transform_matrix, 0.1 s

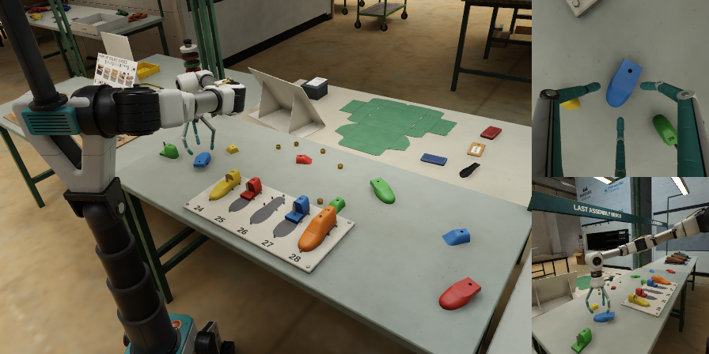R 617 -97 69, -2 -1 -100, 4 100 -1, 88, tips 0 -50 199, 44 25 199, -43 25 200. Base. Camera -852 -716 954, 80 19 -57, 16 -98 -10
matrix: -0.999 0.040 -0.017 0.617 0.040 0.999 -0.009 -0.097 0.017 -0.010 -1.000 0.069; gripper: 0.088; thumb: 0.000 -0.050 0.199; index: 0.044 0.025 0.199; middle: -0.043 0.025 0.200
base: 0.000 0.000 0.000

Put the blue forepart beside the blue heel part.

matrix: -0.998 0.065 -0.007 0.623 0.065 0.998 -0.005 -0.091 0.006 -0.005 -1.000 0.049; index: 0.044 0.026 0.199; middle: -0.044 0.026 0.200
